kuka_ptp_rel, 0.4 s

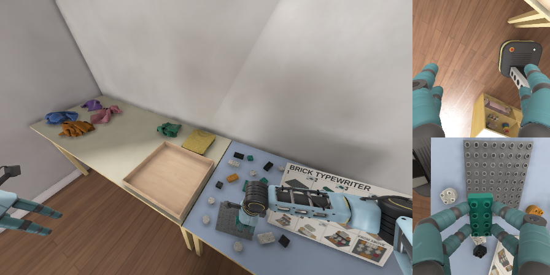R joints 52 51 -89 120 54 -78 88, 336 -162 98, 1 -1 -100, 96 -27 1, 24, tips 19 -21 130, 19 20 130, -19 20 130, -19 -20 130. L joints 99 117 -88 131 -87 100 -76, 272 450 338, 0 0 -100, 0 -100 0, 112, tips 19 66 131, 19 -66 131, -19 -66 131, -19 66 131. Torso joints 770. Base. Camera 135 -2 737, 74 -2 -67, -3 -100 0

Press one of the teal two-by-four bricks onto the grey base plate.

R: PTP_REL {A1 -2.66, A2 -1.24, A3 -1.48, A4 -2.30, A5 -3.50, A6 2.31, A7 2.27}
R: GRIP(9.6)
R: SET_thumb({thumb_x 0.0, thumb_y -0.8, thumb_z 1.9})
